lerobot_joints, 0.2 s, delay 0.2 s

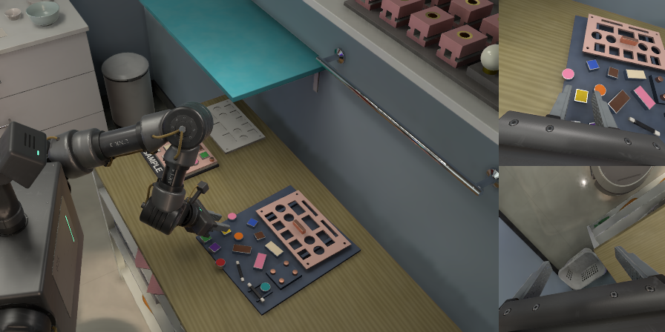R joints -17 134 21 114 -68 37 137, 417 -452 256, 0 0 -100, 0 100 0, 110. L joints 113 -4 -146 138 -79 -39 77, 491 242 58, 66 29 -69, 40 -92 0, 36. Torso joints 621. Base. Camera 421 -803 1289, 10 71 -69, 99 -14 0
{"right_j1.pos": -17.4, "right_j2.pos": 134.3, "right_j3.pos": 21.4, "right_j4.pos": 113.9, "right_j5.pos": -68.3, "right_j6.pos": 36.7, "right_j7.pos": 136.6, "right_grip.pos": 100, "left_j1.pos": 112.8, "left_j2.pos": -4.1, "left_j3.pos": -145.7, "left_j4.pos": 137.6, "left_j5.pos": -79.4, "left_j6.pos": -39.3, "left_j7.pos": 77.1, "left_grip.pos": 33, "t1.pos": 621.4, "forward.pos": 0.0, "left.pos": 0.0, "turn_left.pos": 0.0}

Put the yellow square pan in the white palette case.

{"right_j1.pos": -17.3, "right_j2.pos": 134.3, "right_j3.pos": 21.3, "right_j4.pos": 113.8, "right_j5.pos": -68.3, "right_j6.pos": 36.7, "right_j7.pos": 136.4, "right_grip.pos": 100, "left_j1.pos": 112.8, "left_j2.pos": -5.3, "left_j3.pos": -146.5, "left_j4.pos": 137.6, "left_j5.pos": -79.5, "left_j6.pos": -39.3, "left_j7.pos": 78.7, "left_grip.pos": 33, "t1.pos": 620.8, "forward.pos": 0.1, "left.pos": 0.0, "turn_left.pos": 0.0}
